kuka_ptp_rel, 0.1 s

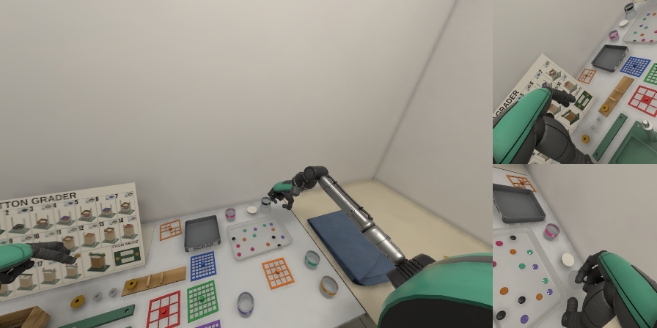R joints 20 44 -3 91 59 -72 -23, 522 -368 138, -1 0 -100, 90 44 -1, 14, tips 17 25 106, 18 65 107, 6 43 73, -10 40 65, -21 39 59. L joints 114 92 -113 131 81 -52 12, 403 269 251, 1 0 -100, -87 49 -1, 96, tips 15 12 123, 24 -105 124, 6 -106 125, -10 -40 66, -22 -39 60. Torso joints 333. Base. Camera 105 -35 617, 80 -35 -48, -39 -92 2

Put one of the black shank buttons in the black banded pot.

R: PTP_REL {A1 1.66, A2 -1.00, A3 -1.23, A4 -3.03, A5 0.95, A6 0.61, A7 -3.64}
R: GRIP(8.1)
R: SET_thumb({thumb_x 0.5, thumb_y 3.6, thumb_z -1.6})
R: SET_index({index_x 1.2, index_y -4.7, index_z -2.2})
R: SET_middle({middle_x -0.1, middle_y -0.1, middle_z -2.1})
R: SET_ring({ring_x 0.0, ring_y -0.1, ring_z -1.2})
R: SET_little({little_x -0.8, little_y 0.4, little_z -1.2})
L: PTP_REL {A1 0.02, A2 0.21, A3 0.06, A4 0.14, A5 0.04, A6 -0.09, A7 -0.09}
